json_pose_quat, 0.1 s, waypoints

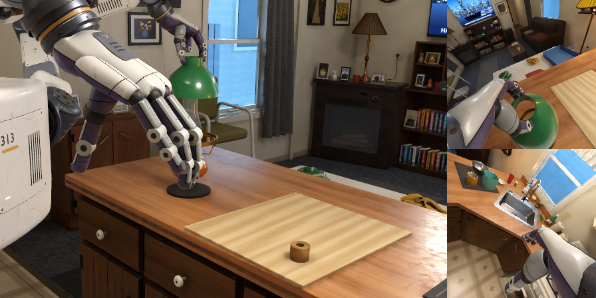R 458 -334 1294, 0 0 -100, 100 0 0, 96, tips 15 -12 123, 21 106 124, 4 106 125, -13 107 122, -28 104 102. L 272 687 1317, 27 -20 -94, -60 -80 0, 52, tips 15 -12 125, 24 -79 125, 5 -78 125, -10 -43 56, -22 -41 51. Base. Camera 636 -831 1449, -17 95 -25, 98 18 3
{"right": {"position": [0.458, -0.334, 1.294], "rotation": [0.000, -0.707, -0.707, -0.001], "gripper": 0.096, "thumb": [0.015, -0.012, 0.123], "index": [0.021, 0.106, 0.124], "middle": [0.004, 0.106, 0.125], "ring": [-0.013, 0.107, 0.122], "little": [-0.028, 0.104, 0.102]}, "left": {"position": [0.272, 0.687, 1.317], "rotation": [0.056, 0.935, -0.309, 0.163], "gripper": 0.052, "thumb": [0.015, -0.012, 0.125], "index": [0.024, -0.079, 0.125], "middle": [0.005, -0.078, 0.125], "ring": [-0.010, -0.043, 0.056], "little": [-0.022, -0.041, 0.051]}, "base": [0.000, 0.000, 0.000]}

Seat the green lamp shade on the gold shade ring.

{"right": {"position": [0.459, -0.335, 1.294], "rotation": [0.000, -0.707, -0.707, 0.000]}, "left": {"position": [0.267, 0.688, 1.282], "rotation": [0.060, 0.926, -0.337, 0.158], "gripper": 0.038, "thumb": [0.019, -0.053, 0.113], "index": [0.022, -0.057, 0.121], "middle": [0.005, -0.058, 0.119], "little": [-0.021, -0.041, 0.051]}}
